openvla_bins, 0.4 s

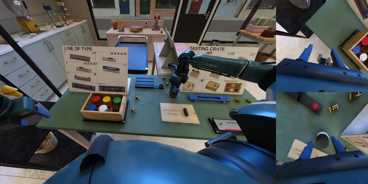R 237 -19 596, 1 70 71, 75 -47 46, 62. L -395 104 355, -15 47 87, 88 -34 34, 62. Base. Head -19 46. Camera 476, 0 -70 -72

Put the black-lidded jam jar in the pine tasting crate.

128 129 129 129 128 128 51 128 128 128 128 128 128 143 128 128 128 128 128
